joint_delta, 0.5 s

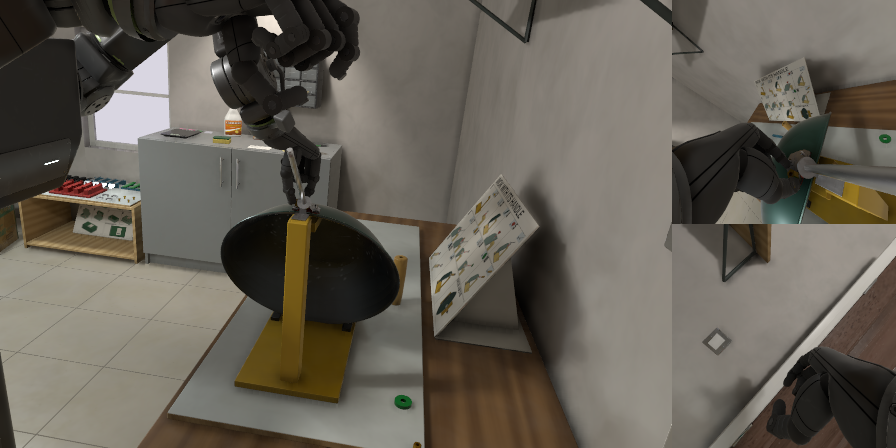R joints 73 59 -42 113 40 -69 45, 601 -281 508, 64 0 -77, 77 0 64, 10, tips 14 23 90, 14 56 92, 5 36 62, -9 34 55, -18 33 50. L joints 134 10 -134 105 99 -77 131, 508 100 318, 0 0 -100, -59 -81 0, 7, tips 13 -26 105, 13 -53 106, 5 -37 62, -8 -34 56, -18 -32 50. Torso joints 785. Base. Camera 661 -631 538, -12 94 -33, 99 15 8

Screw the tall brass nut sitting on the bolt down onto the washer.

R500500500500500501500500t500500500i500500500m500500499r500500500l500500499 L499500501499501499499501t500500500i500500500m500500500r500500500l500500500 B500500500
